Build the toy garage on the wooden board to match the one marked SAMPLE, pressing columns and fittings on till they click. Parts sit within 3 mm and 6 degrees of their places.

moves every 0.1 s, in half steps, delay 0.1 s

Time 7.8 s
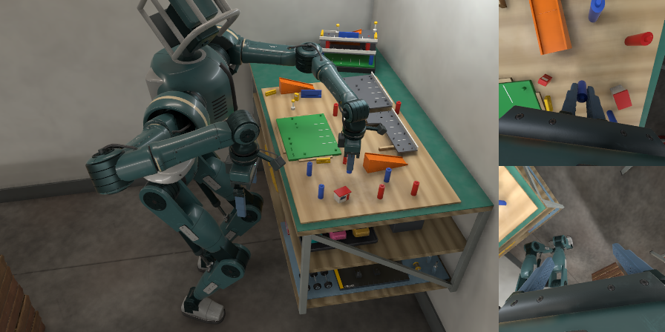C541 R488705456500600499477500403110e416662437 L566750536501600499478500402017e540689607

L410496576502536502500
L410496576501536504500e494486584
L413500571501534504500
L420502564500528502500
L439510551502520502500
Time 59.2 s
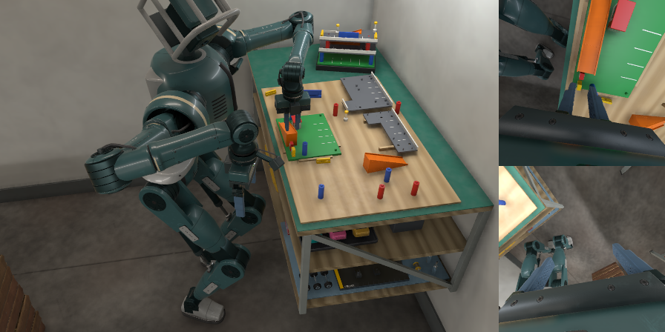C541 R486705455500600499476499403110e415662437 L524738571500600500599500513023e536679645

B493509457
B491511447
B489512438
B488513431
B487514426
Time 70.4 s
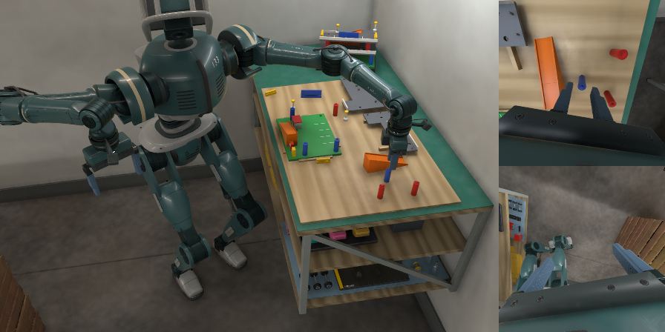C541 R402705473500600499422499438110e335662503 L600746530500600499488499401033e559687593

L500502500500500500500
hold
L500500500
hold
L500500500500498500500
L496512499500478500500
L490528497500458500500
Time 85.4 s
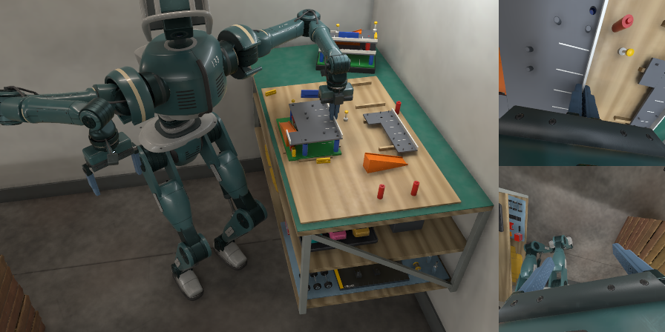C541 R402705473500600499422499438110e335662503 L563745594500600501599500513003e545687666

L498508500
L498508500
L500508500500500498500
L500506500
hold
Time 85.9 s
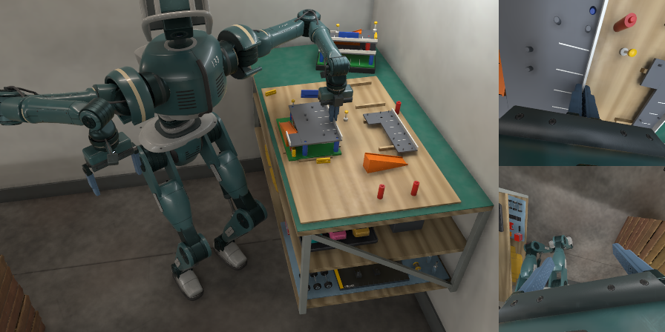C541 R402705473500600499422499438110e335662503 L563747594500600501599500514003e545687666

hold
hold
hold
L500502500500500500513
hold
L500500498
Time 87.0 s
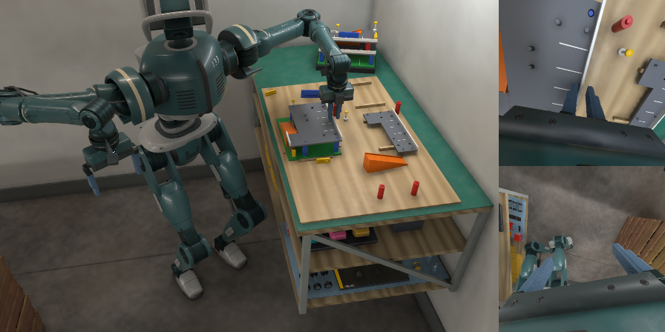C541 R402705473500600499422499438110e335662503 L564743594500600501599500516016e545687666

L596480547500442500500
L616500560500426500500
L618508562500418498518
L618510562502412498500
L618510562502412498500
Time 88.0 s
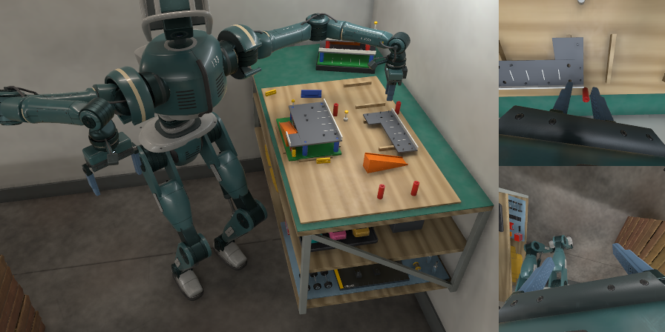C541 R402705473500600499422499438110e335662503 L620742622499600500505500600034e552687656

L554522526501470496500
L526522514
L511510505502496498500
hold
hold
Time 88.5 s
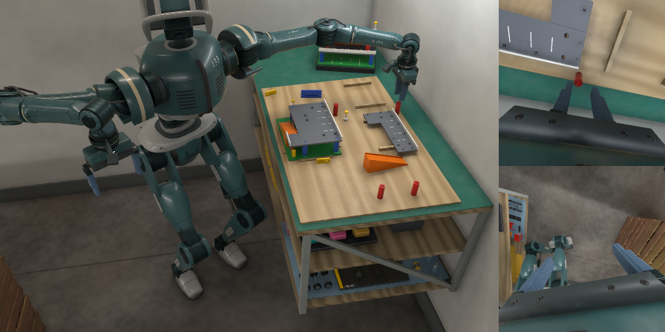C541 R402705473500600499422499438110e335662503 L630746626499600500486500599034e558687644

hold
L503530493
L504556487
L503560490
L499546496500500498466
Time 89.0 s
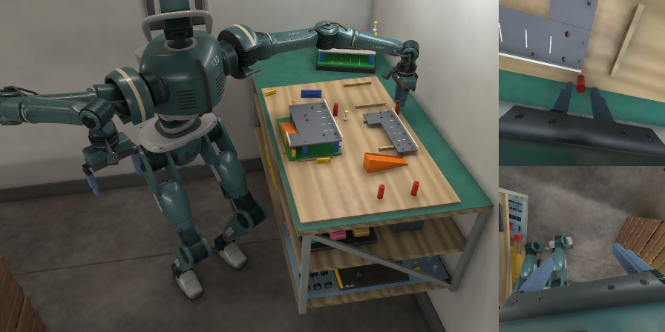C541 R402705473500600500422499438110e335662503 L631754624500600500486500599034e558688643

L500526500
hold
hold
hold
hold
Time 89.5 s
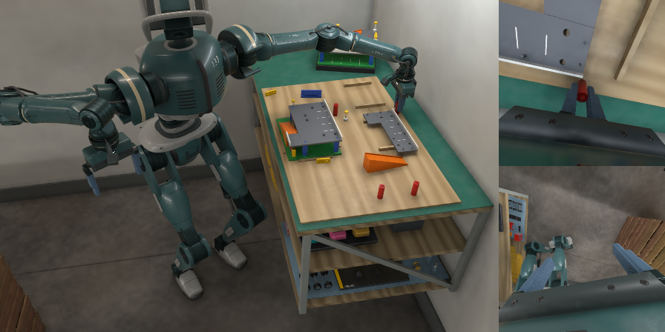C541 R402705473500600499422499438110e335662503 L631759624500600500486500599016e559690642

L500494500
L500468500
L493440495
L469430478500498502500
L444434462500494502500
L421452445498492500500
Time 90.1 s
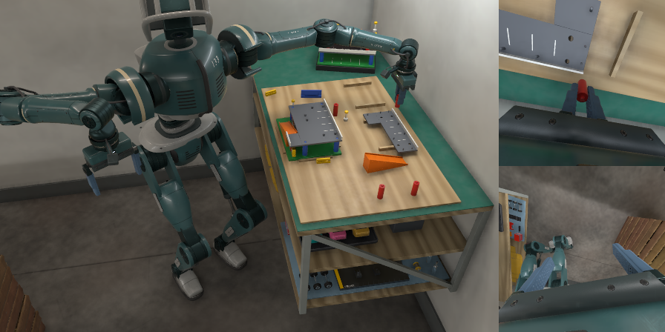C541 R402705473500600499422499438110e335662503 L628748622500600500485500599016e557687647

L403472433498490500500
L394484426498490502500
L394486426498490502500
L392488427498490502500
L392488427501488504500
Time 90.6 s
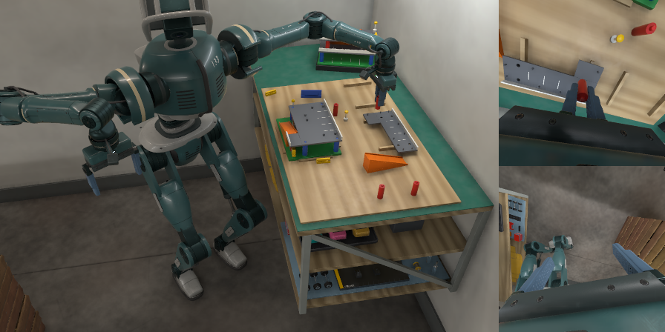C541 R402705473500600500422499438110e335662503 L603740606502600500477501597016e550686660

L392488425501488504500
L392488423498488502500
L392488425498490502500
L392486425498490502500
Re500500500 L397490428500490502500e527490460
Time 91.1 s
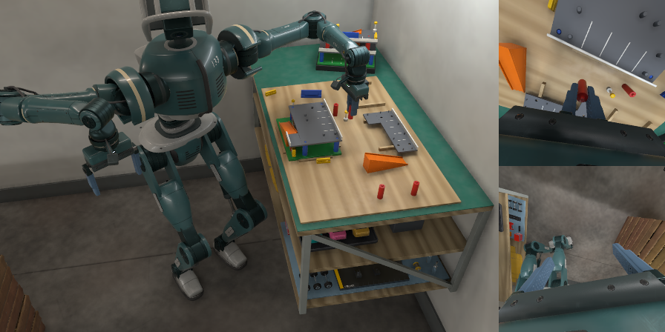C541 R402705473500600499422499438110e335662503 L575736588501600500467501595016e550686659

L403494433500492502500e527486452
L426506450500494502500
L451524469
L475526483
L491516495
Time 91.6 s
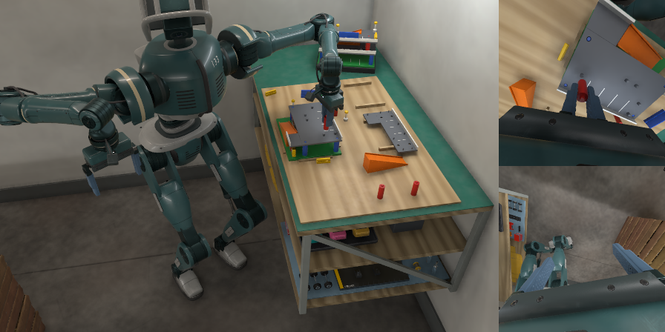C541 R402705473500600499422499438110e335662503 L553736573501600500461500592016e556684648

hold
hold
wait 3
L502502500
L504506497
L502510498
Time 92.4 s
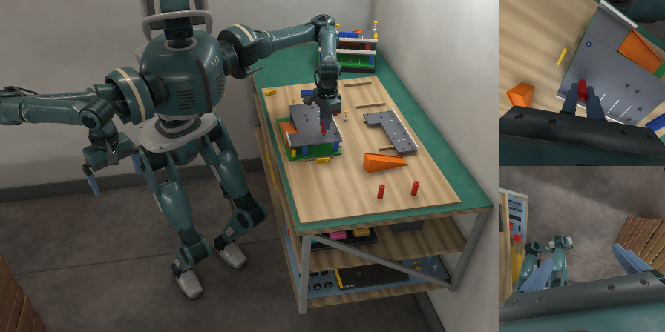C541 R402705473500600499422499438110e335662503 L552739573500600500461500592016e556684648

L500512500
L500516502
L500516500
L500510500
L500506500
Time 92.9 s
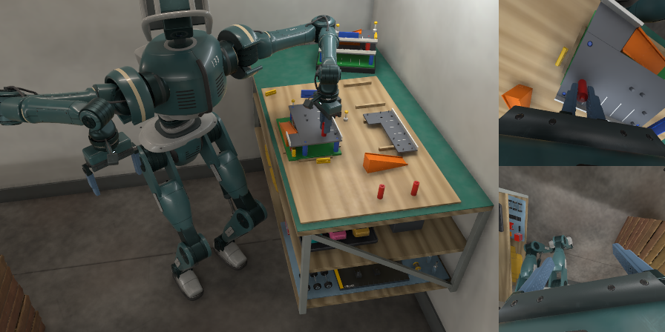C541 R402705473500600499422499438110e335662503 L552742573500600500461500592016e556685648

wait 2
L500512500
L500518500
L500520500
L500520500
hold
L500518500
L500506500
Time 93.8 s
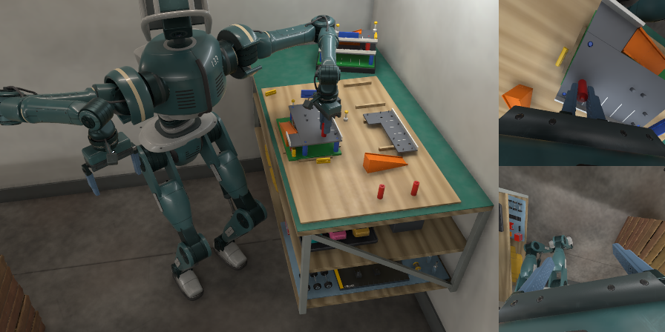C541 R402705473500600499422500438110e335662503 L552742573501600500461500592016e556685647

L500496500
L500492500
hold
hold
hold
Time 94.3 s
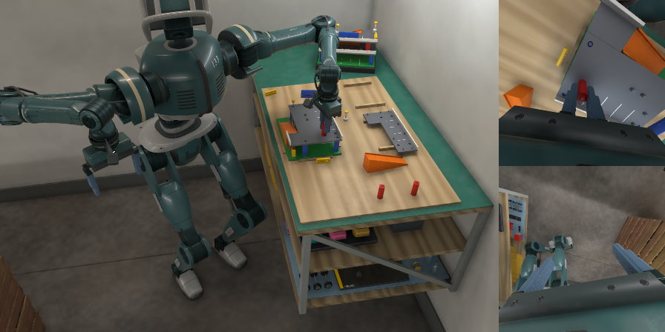C541 R402705473500600499422499438110e335662503 L552741572501600500461500592016e556685648

hold
hold
hold
L500504500
L500508500500500500513
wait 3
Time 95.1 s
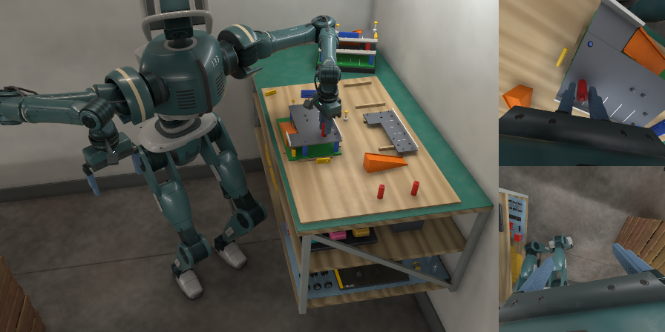C541 R402705473500600499422499438110e335662503 L552742572501600500461501592029e556685648

L500498500
L500480500
L500460500
L500446500
L500444500
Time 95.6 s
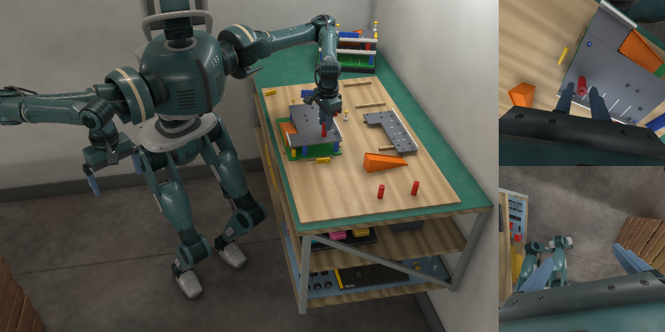C541 R402705473500600499422499438110e335662503 L552736573501600500461501592029e556685648

L500454500
L500466500
L502482500
hold
L500500500
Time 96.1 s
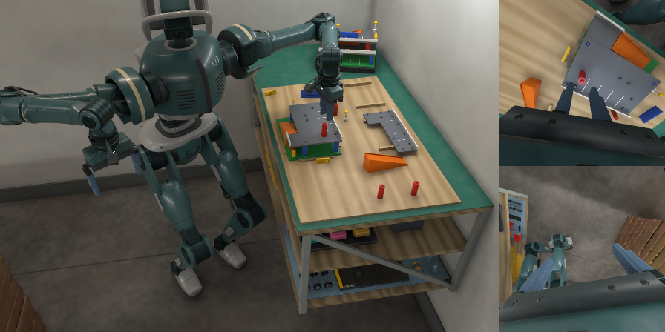C541 R402705473500600499422499438110e335662503 L552727573501600500462501592029e556683647

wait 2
B504497503
B510492508
B517486513
B523481518
B529476523
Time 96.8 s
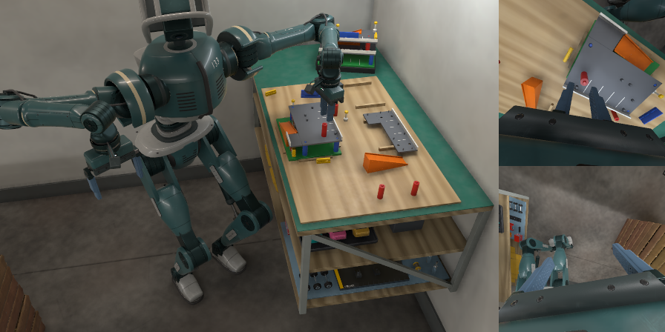C541 R405705468500600499423499436110e336662496 L553727570501600500460501591029e555683645

B535472528
B539469531
B542467533
B544466534
B545465535
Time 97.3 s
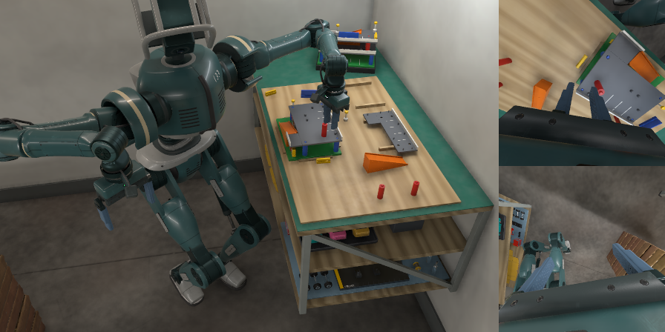C541 R418705441500600499430499429110e347662463 L555727559501600500450501587029e549683633

B545465535
B543466534
B540468531
B536471528
B532475525
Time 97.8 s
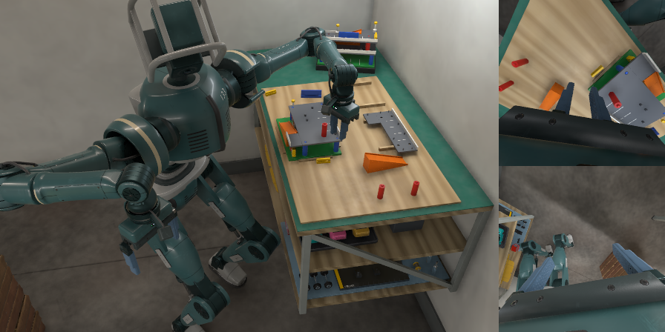C541 R438705411500600500439499420110e365662423 L559727545501600500440500580029e544683618

B526480521
B519484516
B512489510
B506495505
hold
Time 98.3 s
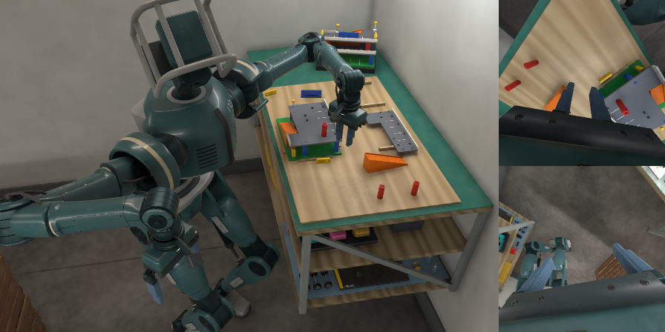C541 R451705395500600500445499416110e377662403 L562727537501600500434500575029e542683609

hold
hold
hold
hold
hold
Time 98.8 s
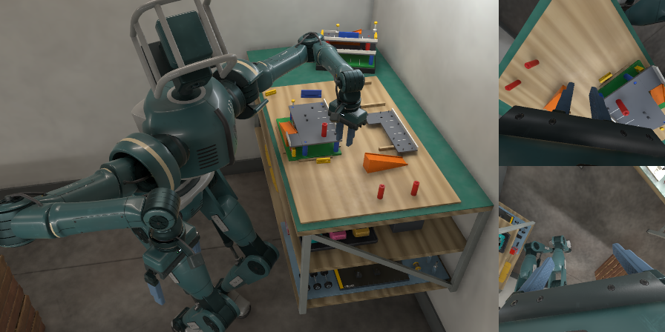C541 R451705395500600499445499416110e378662402 L562727537501600500434500575029e542683609

L514498486500498500504
L532500471500494500500
L554516452500490500500
L568534440500486500500
L573546431500484500500
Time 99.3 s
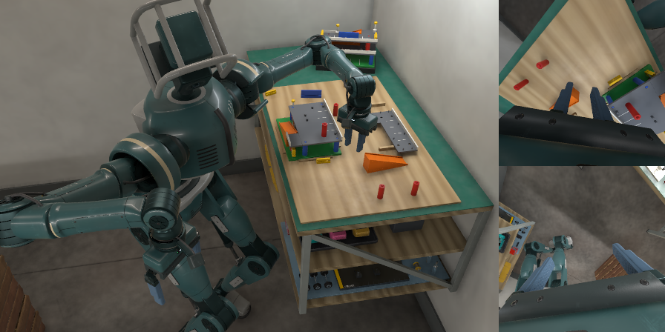C541 R452705395500600499445499416110e378662402 L570729530500600500430500572033e547682603

L575548431500484500500
L569546435500486498500
L563544444500488498500e529508433
L545542461500490498500e519508451
L527538476e510508470
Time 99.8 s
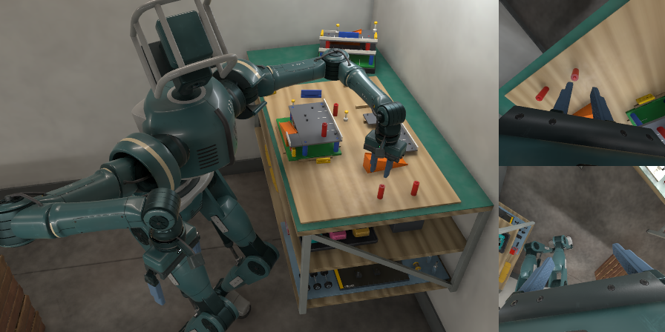C541 R452705395500600499445499416110e378662402 L588741513499600500422499562033e558685583

L512524488
hold
hold
hold
hold
L498530500
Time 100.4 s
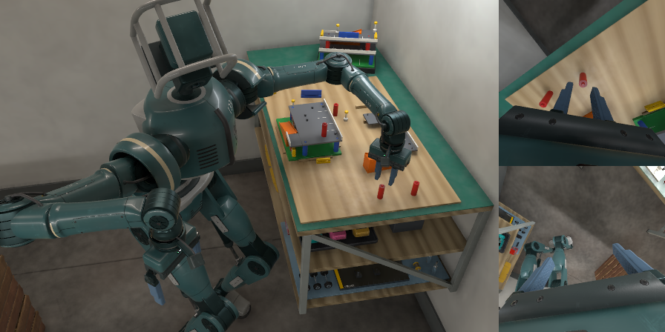C541 R452705395500600499445499416110e378662402 L590745510500600500421500561033e559686579

L496560501
L496566503
L498550500498500500466
L498526500
L500508500500500500500
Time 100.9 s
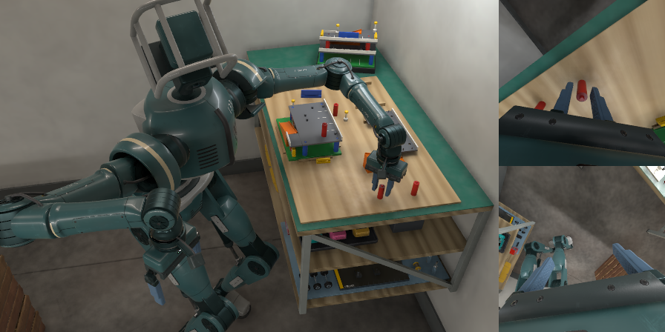C541 R452705395500600499445499416110e378662402 L589758511500600499421500561028e559691579

hold
hold
hold
L498496502
L495474511
L488452526
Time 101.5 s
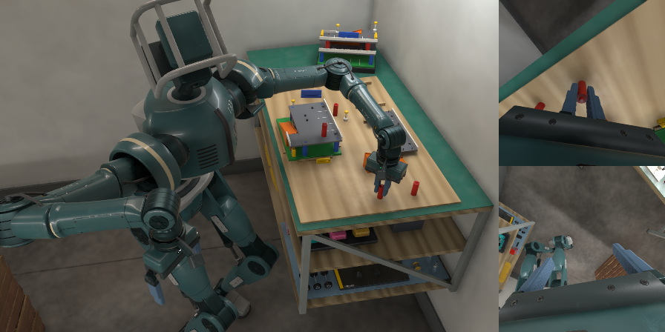C541 R452705395500600499445499416110e378662402 L589758511500600500421500561016e559691579

L472446559
L456452589
L451458606
L447462611500500502500
L447464611
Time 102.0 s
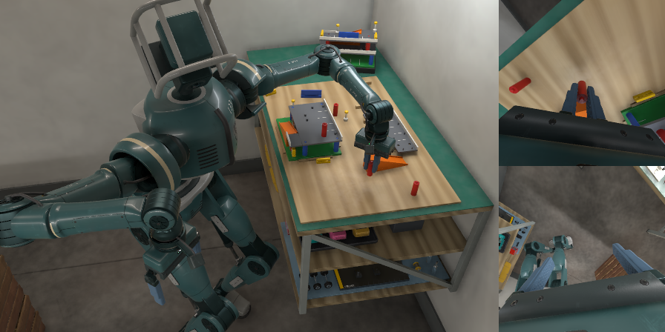C541 R452705395500600499445499416110e378662402 L582746528501600499421501561016e551687598

L447464611
L447464611500500502500
L447464609
L450468604
L455478595e404512548
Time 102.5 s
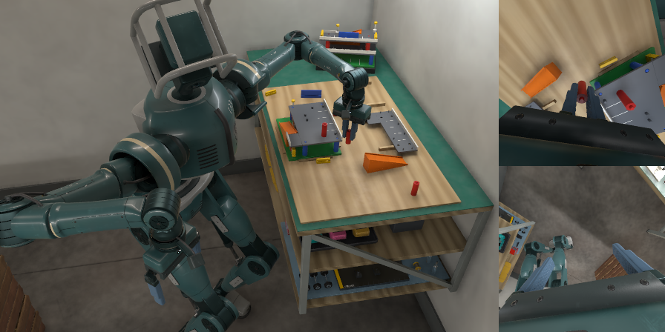C541 R452705395500600499445499416110e378662402 L568736558501600499421501561016e528686622

L468504569e428514531
L481528539
L494526515
L499514504
L500504500
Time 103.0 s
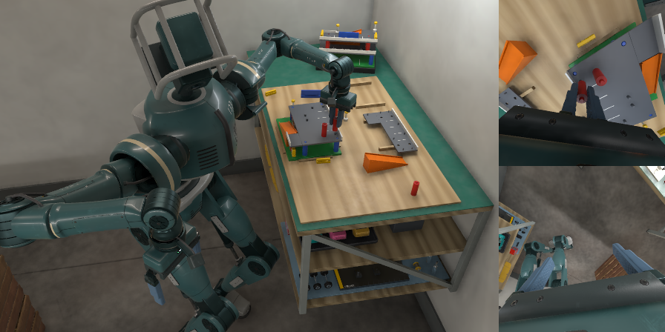C541 R452705395500600499445499416110e378663402 L561737573500600500421500561016e512688630

L500502500
hold
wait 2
L504502499
L506506499
L504510499
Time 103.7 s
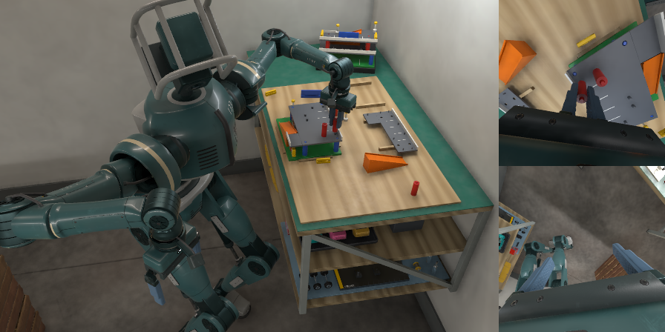C541 R452705395500600499445499416110e378663402 L562738573500600500421500561016e512688630

L500514502
L498518502
L500518500
hold
L500506500
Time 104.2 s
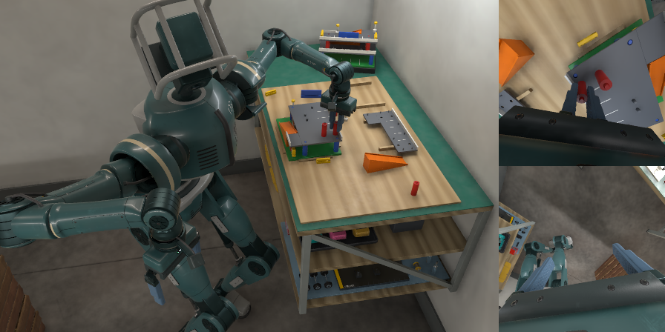C541 R451705395500600499445499416110e378663402 L562742574500600500421500561016e512687630

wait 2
L500512500
L500518500
L500520500
L500520500
hold
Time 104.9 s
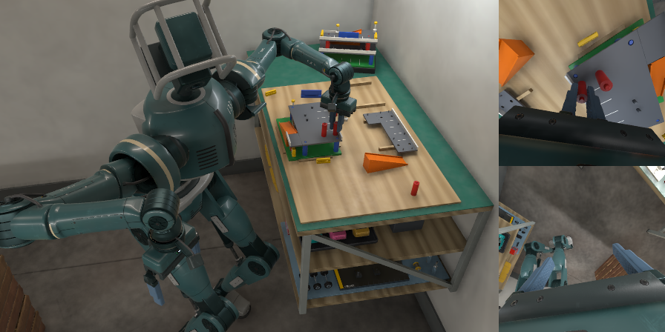C541 R451705395500600499445500416110e378663402 L562742573500600500421500561016e512687630

L500518500
L500506500
L500494500
L500492500
hold
hold
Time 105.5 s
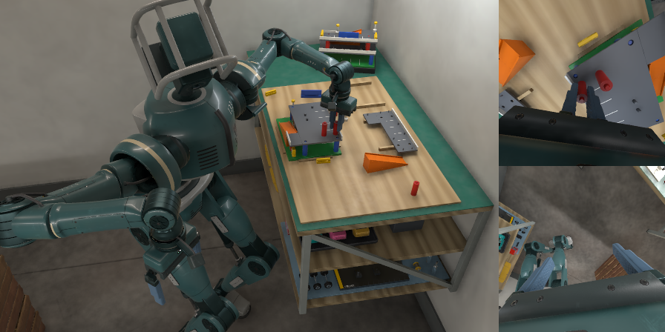C541 R452705395500600499445499416110e378663402 L562741573500600499421501561016e512687630

hold
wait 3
L500504500
L500508500500500502513
hold
hold
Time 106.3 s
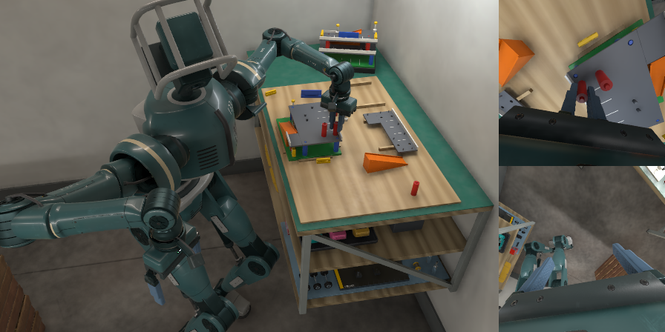C541 R452705395500600499445499416110e378663402 L562742573500600499421500561023e512687630

L498502500
L498496500
L500472500
L506444497500502500500
L520428485500510500500
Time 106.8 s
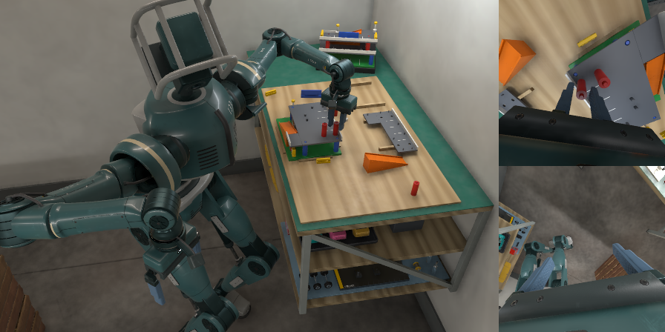C541 R452705395500600499445499416110e378663402 L562738573499600499421500561029e512687630

L538434468500522500500
L559476447500536500500
L575524435500546500526
L581550430500552500500
L579558432500554500500e582494438
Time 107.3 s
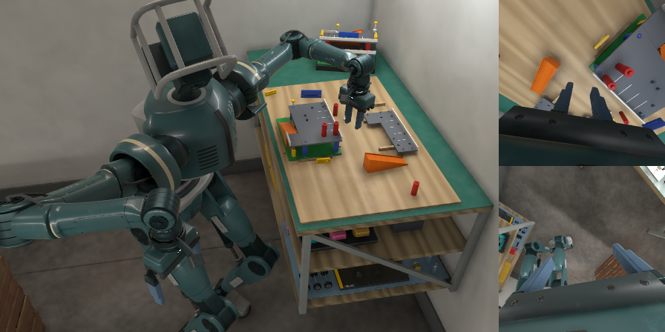C541 R452705395500600499445499416110e378663402 L576732561499600499442500581037e528686622

Re498492500 L574556437500548498500e572494437
L566556442500540498500e560502443
L547552461500528498500e540510458
L527546478500516498500e524508472
L513528492
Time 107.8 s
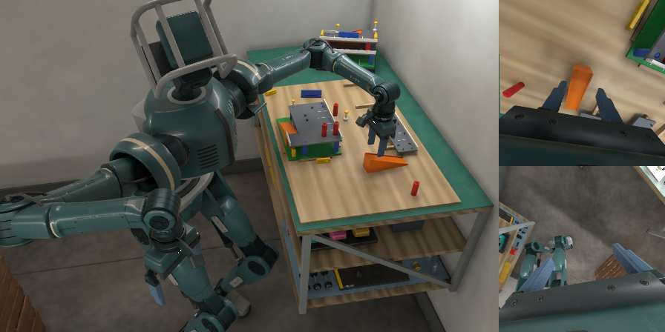C541 R452705395500600499445499416110e378662402 L592745546498600500474500597055e545687606

L504510497500502498500
hold
L500502500
hold
hold
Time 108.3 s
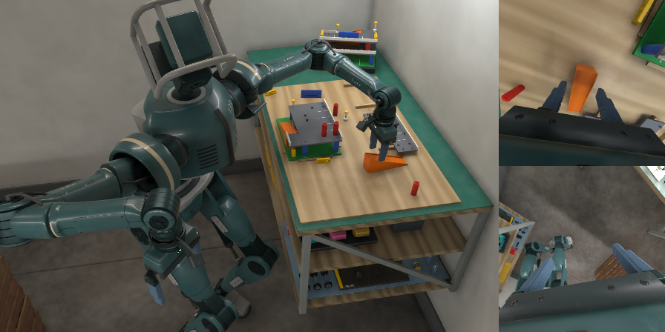C541 R452705395500600499445499416110e378662402 L593748546499600499476500597055e546687605

hold
L496526503
L494552503502502500500
L496558503
L500546500500500498460
L500526500500500498460
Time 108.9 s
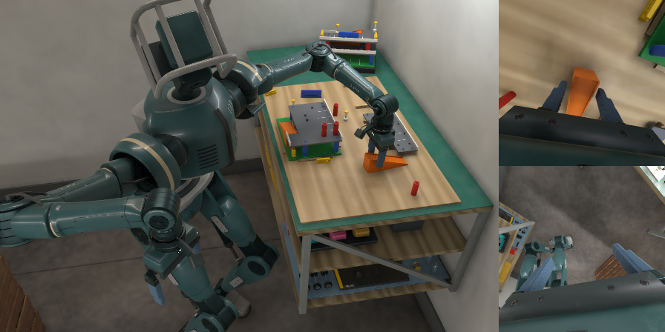C541 R452705395500600499445499416110e378662402 L592756546499600500476500597055e547689604

L498508500500500500460
L500500500500500500460
L500500500500500500490
L500500500500500500490
L500494500500500500490
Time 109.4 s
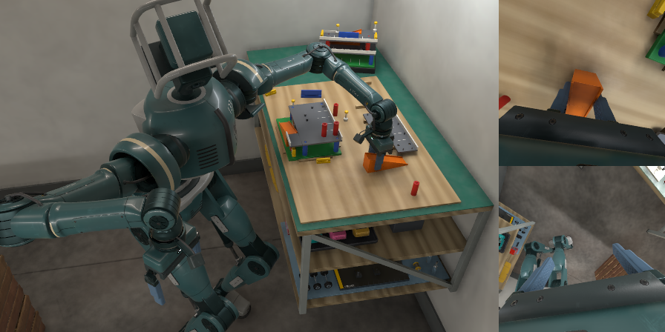C541 R452705395500600499445499416110e378662402 L592760546500600500476500597039e547690604

L500468500
L500438500
L496408503500508500500
L488394512500520502500
L466400531500538502500
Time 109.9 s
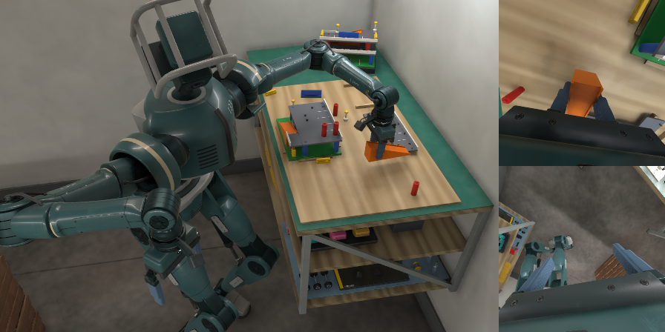C541 R452705395500600499445499416110e378662402 L591745546500600500481500598039e546687606

L443416553500554502500
L425438569500566502500
L416456577498572502500
L412466579498576502500
L413468581500578502500e401516557
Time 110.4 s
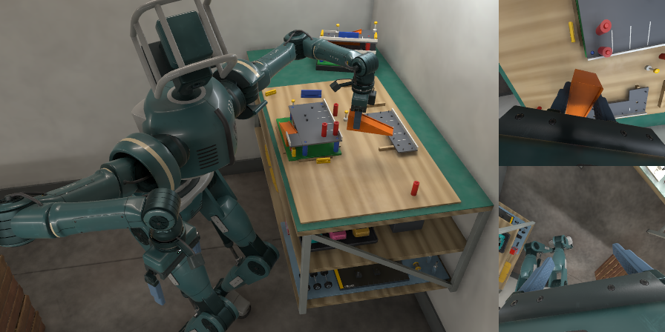C541 R452705395500600499445499416110e378662402 L574727563500600500535500594039e531685620

L413466581500578502500e398526547
L413466581500578502500e391516544
L411468582498576502500e380494536
Re502500500 L413476581500572502500e366474525
L418500577500568502500e359466514
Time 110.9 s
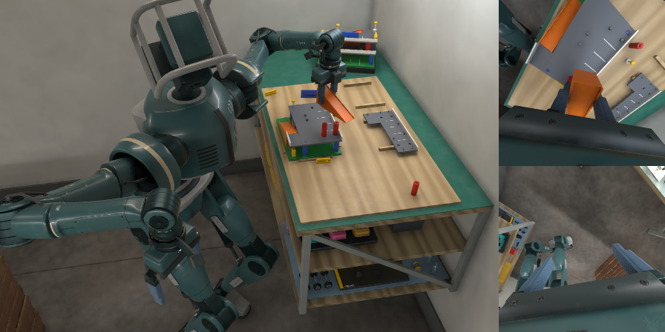C541 R452705395500600499445499416110e378662402 L551718585500600499587500549039e502688633

L427532567500558502500e365476501
L454568543500538500500e404492494
L481590519500518500500e447502496
L495584505e483502496
L498562500502502500500e496502499
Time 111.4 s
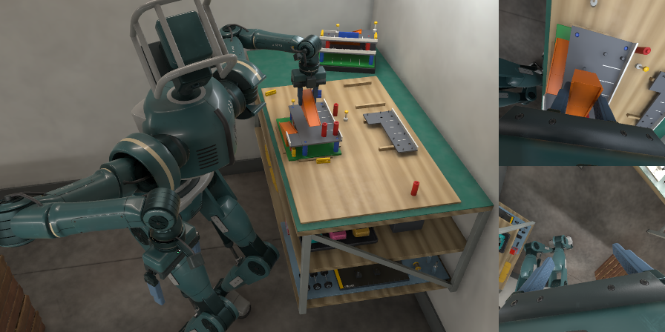C541 R452705395500600499445499416110e378662402 L539732597499600500599501514039e474684634

L500536500e498502500
L500516500e500506500
Le498504500
hold
hold
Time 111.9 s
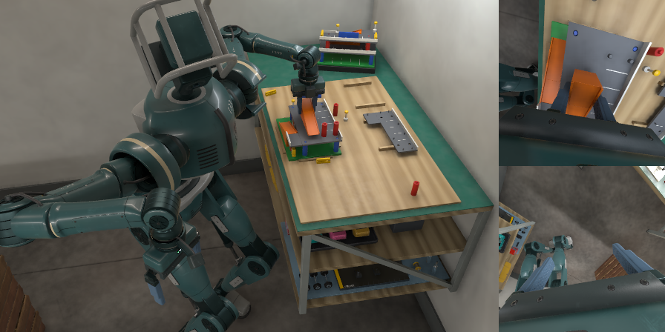C541 R452705395500600499445499416110e378662402 L539739597500600500599500514039e474685634

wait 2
L503502504
L503506506
L501510504
L500512502
L500516500
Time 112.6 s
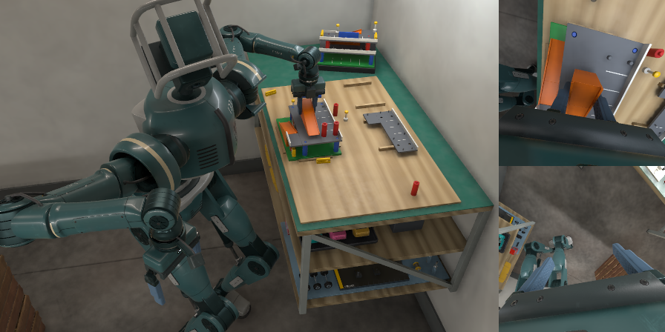C541 R452705395500600499445499416110e378662402 L539741598500600501599500514039e474685634

L500518500
hold
L500504500
L500502500
hold
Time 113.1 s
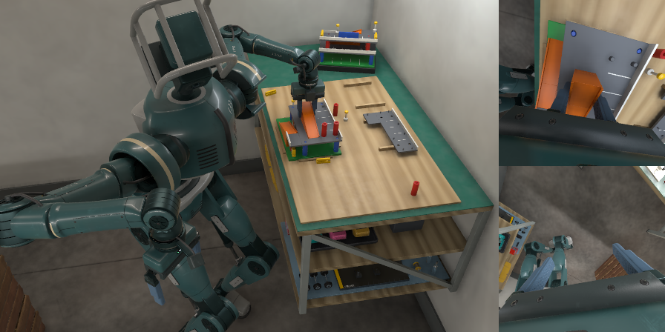C541 R452705395500600499445499416110e378662402 L539743598500600500599500514039e473685634

hold
L500502500500500500500
L500502500498500500513
hold
L500500502500500500500
hold
L500494500
